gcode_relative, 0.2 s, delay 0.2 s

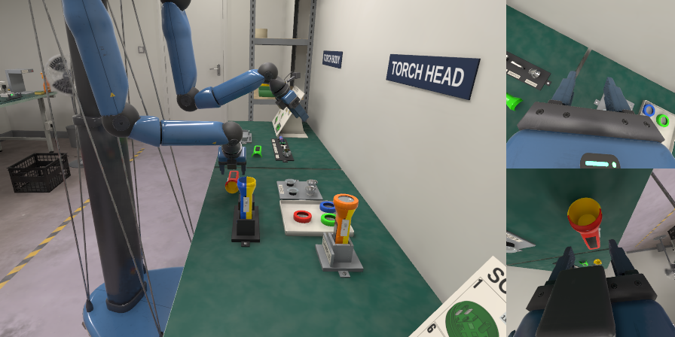R 324 133 79, -18 58 -79, -96 -29 0, 66. L 531 364 257, 55 39 -74, 58 -82 0, 53. Base. Camera 702 -914 511, -26 90 -36, 96 28 2

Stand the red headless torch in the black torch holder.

T1 G91 G1 X-0.9 Y3.2 Z-5.1
